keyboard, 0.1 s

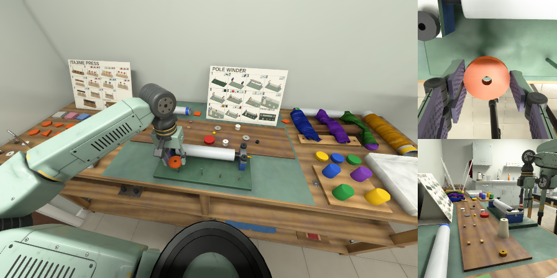R -127 423 314, 0 100 0, 99 0 -14, 49. Base. Head 2 45. Camera 531, 0 71 71, 100 0 0

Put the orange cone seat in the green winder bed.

> f4 x9
